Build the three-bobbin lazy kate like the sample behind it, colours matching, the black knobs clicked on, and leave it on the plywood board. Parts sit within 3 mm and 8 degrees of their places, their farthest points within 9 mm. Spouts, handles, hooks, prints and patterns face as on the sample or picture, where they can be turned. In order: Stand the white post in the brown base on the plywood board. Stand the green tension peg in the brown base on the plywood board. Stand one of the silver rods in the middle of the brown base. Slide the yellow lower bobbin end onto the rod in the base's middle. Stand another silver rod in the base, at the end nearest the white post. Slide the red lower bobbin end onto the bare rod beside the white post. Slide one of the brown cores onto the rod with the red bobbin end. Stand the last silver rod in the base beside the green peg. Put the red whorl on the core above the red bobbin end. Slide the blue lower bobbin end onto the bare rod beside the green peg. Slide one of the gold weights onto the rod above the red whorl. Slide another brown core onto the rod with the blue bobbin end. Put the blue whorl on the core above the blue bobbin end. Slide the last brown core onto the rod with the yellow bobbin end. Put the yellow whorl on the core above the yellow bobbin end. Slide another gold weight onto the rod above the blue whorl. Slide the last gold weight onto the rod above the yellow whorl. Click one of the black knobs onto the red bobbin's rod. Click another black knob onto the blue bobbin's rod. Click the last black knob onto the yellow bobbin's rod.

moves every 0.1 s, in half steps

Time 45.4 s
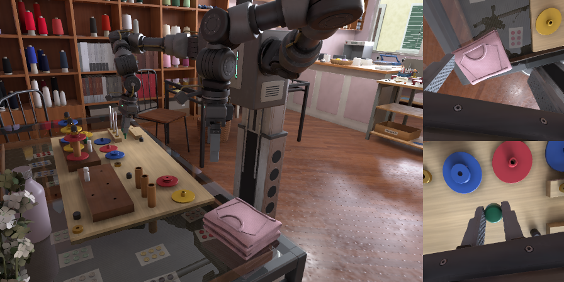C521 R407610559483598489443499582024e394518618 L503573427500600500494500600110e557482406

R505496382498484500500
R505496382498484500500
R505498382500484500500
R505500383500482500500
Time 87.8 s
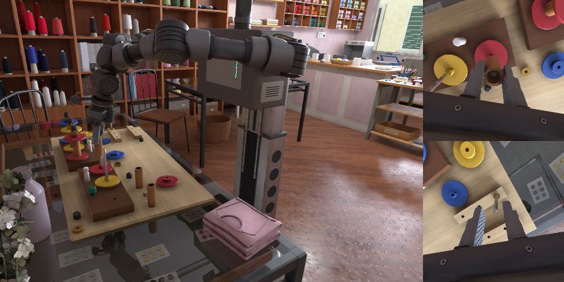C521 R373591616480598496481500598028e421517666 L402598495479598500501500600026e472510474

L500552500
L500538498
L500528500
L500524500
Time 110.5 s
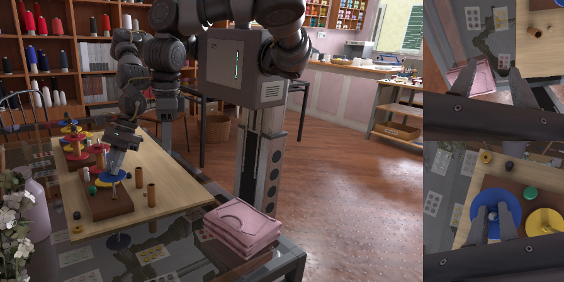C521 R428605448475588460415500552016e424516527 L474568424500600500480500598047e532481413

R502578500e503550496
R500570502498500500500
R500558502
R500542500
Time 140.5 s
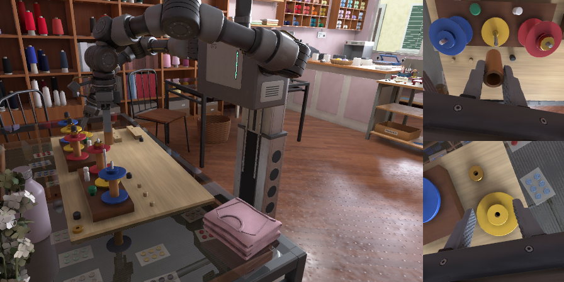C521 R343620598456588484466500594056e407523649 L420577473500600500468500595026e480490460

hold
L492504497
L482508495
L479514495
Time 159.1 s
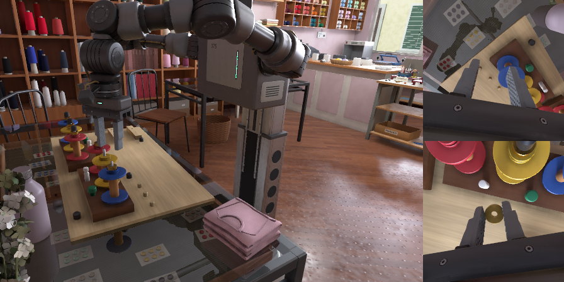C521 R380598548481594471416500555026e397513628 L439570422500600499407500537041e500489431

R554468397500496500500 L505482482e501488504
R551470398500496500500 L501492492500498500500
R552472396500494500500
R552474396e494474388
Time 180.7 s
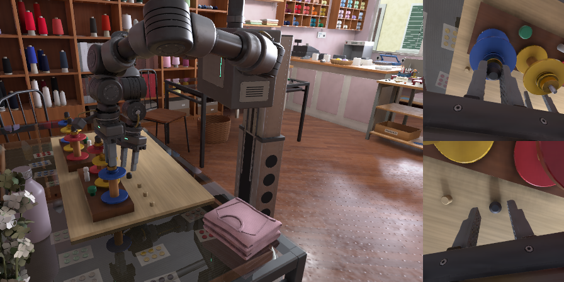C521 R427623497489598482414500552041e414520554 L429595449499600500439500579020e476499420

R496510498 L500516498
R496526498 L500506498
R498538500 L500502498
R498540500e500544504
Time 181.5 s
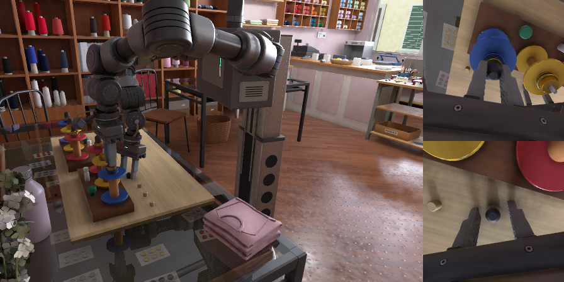C521 R427632497489598482415500552041e414528555 L429595449500600500439500579020e476499420

R502500498500500500460 L500502498500500500515
hold
R500500500
hold
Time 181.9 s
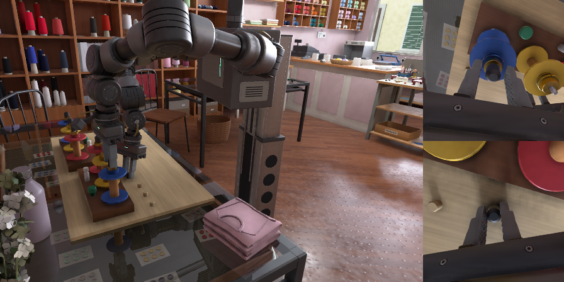C521 R427632497489598482415500552020e414528555 L429595449500600500439500579035e476499420

hold
hold
R500490500 L502488502
R500474500 L500472502
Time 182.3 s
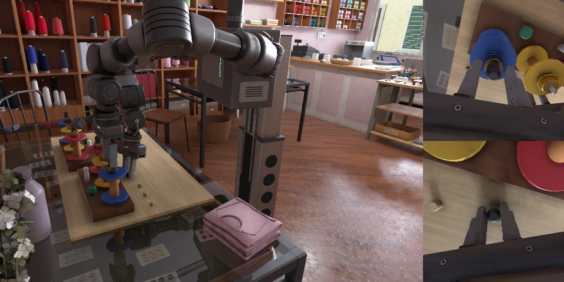C521 R427631497489598482415500552020e414528555 L429594449500600500439500579035e476499420

R500448498 L504454496
R497420494500498500500 L511442487
R494402483 L523436467500500500540
R489396469 L539432448500500500540
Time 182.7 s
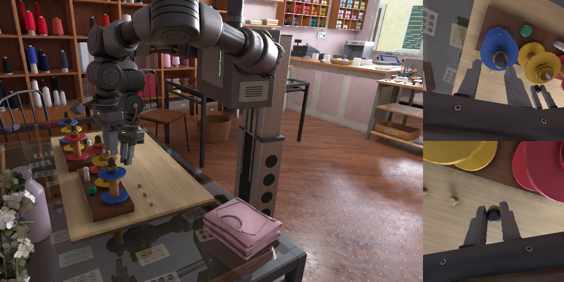C521 R426615495489598482414500551020e413518556 L432583445500600500439500579035e481492418

R485398455 L549434431500500500540
R480402446500498500500 L550438422500500500538
R476408440e529436473 L543446431
R471416439500498500500 L531458452e549468485
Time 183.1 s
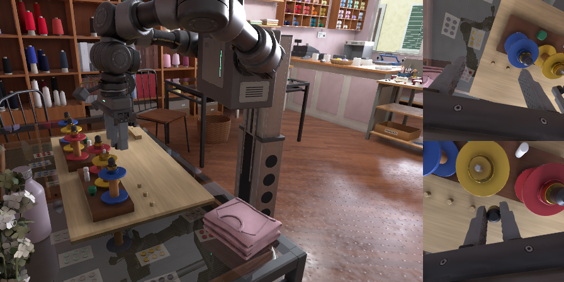C521 R422595483490598482414500550020e416504552 L441571431499600500439499579079e495486410

R474438442 L518472476e528470497
R477464454 Le510480503
R483484468 L500496498
hold
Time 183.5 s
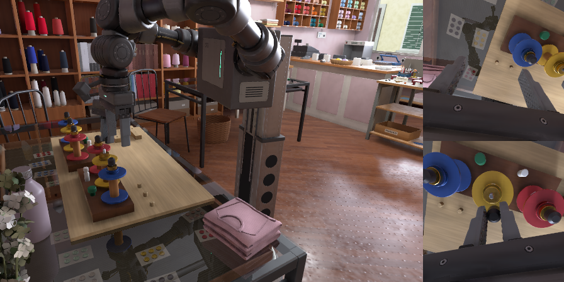C521 R417588475490598482413500550020e422499546 L442568429500600500439500579079e498482410

hold
hold
hold
hold
hold
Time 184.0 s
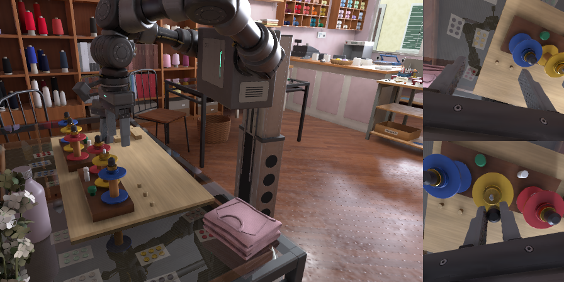C521 R417588475490598482413500550020e423499545 L442568429500600500439500579079e498482410

R500502500
hold
hold
hold
R495502492
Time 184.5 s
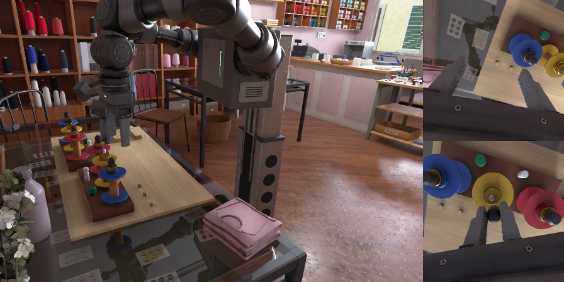C521 R417589475490598482413500550020e423500545 L442568429500600500439500579079e498482410

R490506483
R488512479
R490516481
R495518488
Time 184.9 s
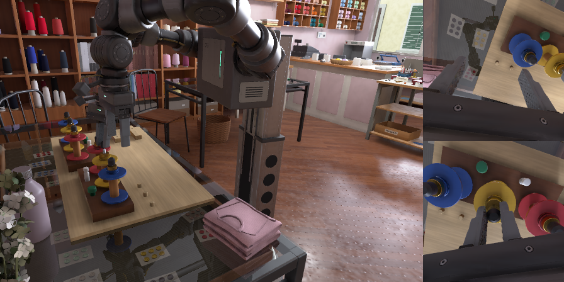C521 R415591471490598482413500550020e425502542 L442568428500600500439500579079e498482410

R498518496
R500518502
R500520502
R500522500
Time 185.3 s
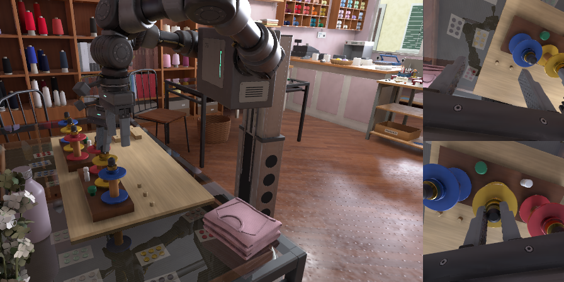C521 R415594471490598482413500550020e425505541 L442568429500600500439500579079e498482410

R500522500
hold
hold
R498522500
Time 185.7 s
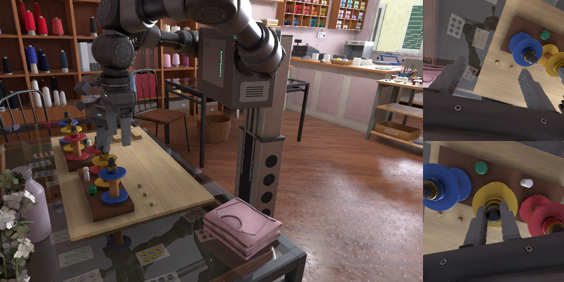C521 R415595471489598482413500550020e425505541 L443568429500600500439500579079e498482410

hold
hold
R498512500
R498502500
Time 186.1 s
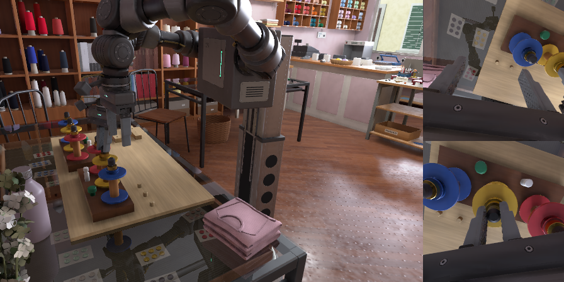C521 R415595471489598482413500550020e425505541 L443568429500600500439500579079e498482410

hold
R500500500500500500515
hold
hold
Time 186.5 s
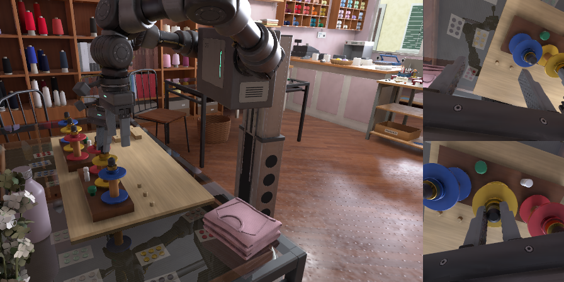C521 R415595471490598482413500550026e425505541 L442568429500600500439500579079e498482410

hold
hold
hold
R500498500
R502482504
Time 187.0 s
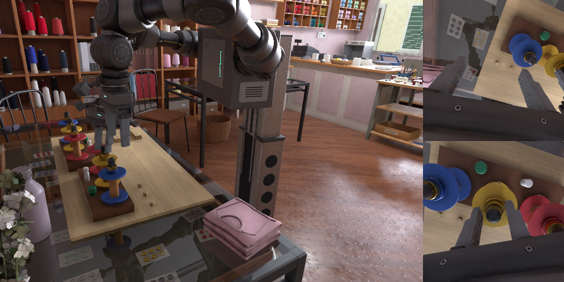C521 R415595471490598482413500550035e425505541 L442568429500600500439500579079e498482410

R503466508
R498454516
R489452527502500500540
R472452543502498500540
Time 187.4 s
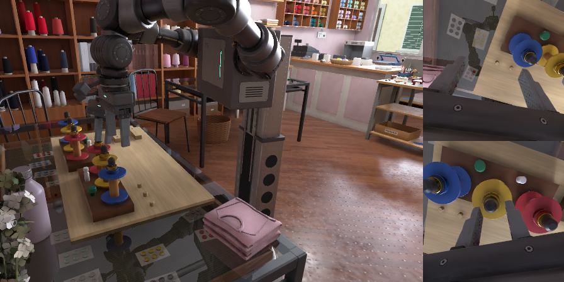C521 R415587474489598482413500550038e423499545 L442568429500600500439500579079e498482410

R461456554500498500540
R463462552500500500527
R476468539
R490480517
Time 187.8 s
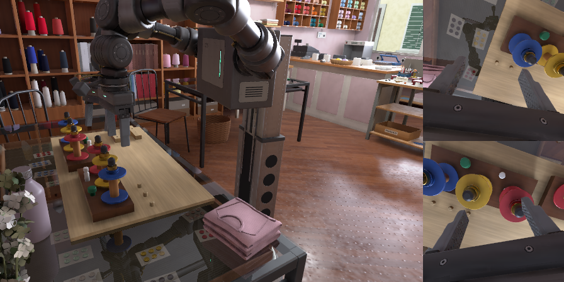C521 R408579483490598482413500550080e418493554 L442568429500600500439500579079e498482410

hold
R502500500
hold
hold
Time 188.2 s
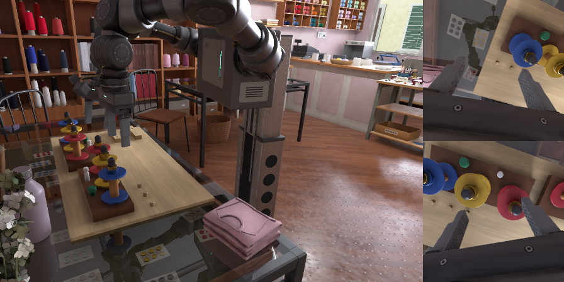C521 R408578484490598482413500550080e417492555 L442568428500600500439500579079e498482410

hold
hold
hold
hold
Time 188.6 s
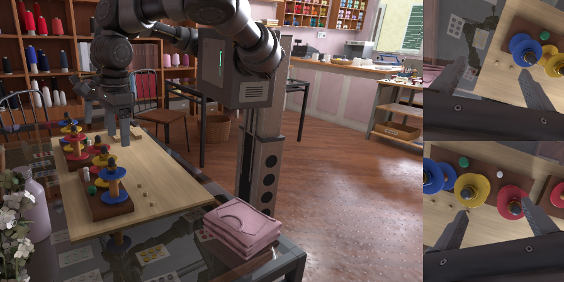C521 R408578484490598482413500550080e417492555 L442568429500600500439500579079e498482410

hold
hold
hold
hold
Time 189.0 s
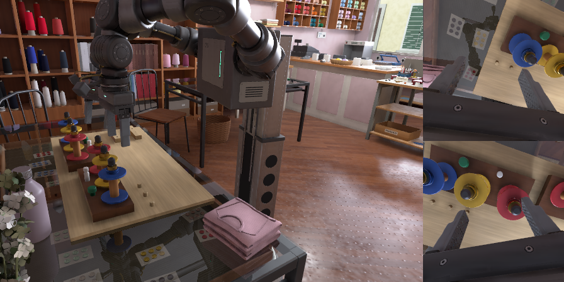C521 R408578484490598482413500550080e417492555 L442568429500600500439500579079e498482410

hold
hold
R500500500
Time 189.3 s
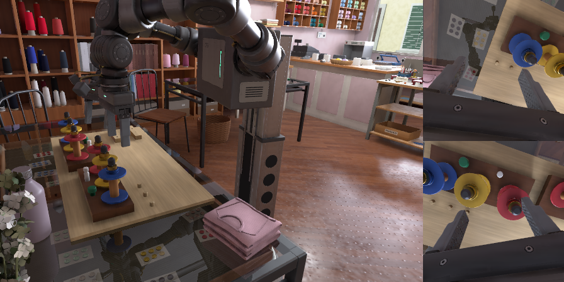C521 R408578484490598482413500550080e417492555 L442568429500600500439500579079e498482410

done
